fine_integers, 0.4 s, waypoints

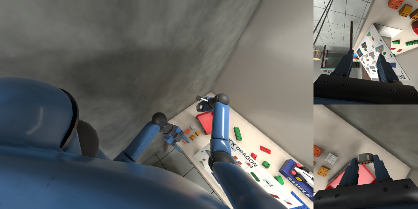R 643 -58 149, 25 32 -91, 92 21 33, 37. L 328 -28 187, -9 -71 -70, 94 -29 18, 56. Base. Camera 95 30 892, 50 23 -83, 41 -91 0
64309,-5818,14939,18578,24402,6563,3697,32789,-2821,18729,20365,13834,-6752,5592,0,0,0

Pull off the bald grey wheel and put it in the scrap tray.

64730,-11372,13517,14202,23888,1592,51,32776,-2862,18736,20367,13835,-6746,5592,6,8,2
